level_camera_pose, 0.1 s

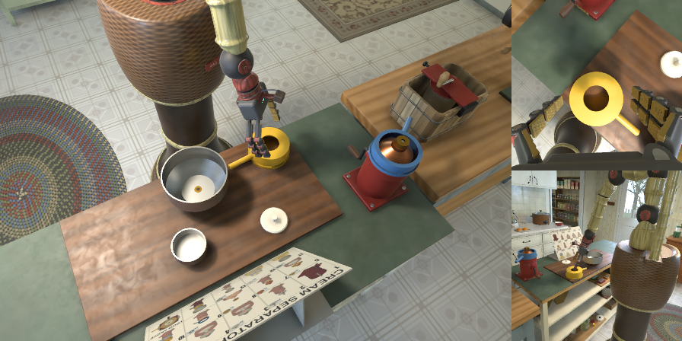R 69 817 626, 36 93 -11, -31 0 -95, 132. Base. Camera 907, 2 85 53, 100 -3 0
R517704406536593489469500405132 B500500500

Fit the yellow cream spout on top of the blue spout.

R517705407536593489469500405132
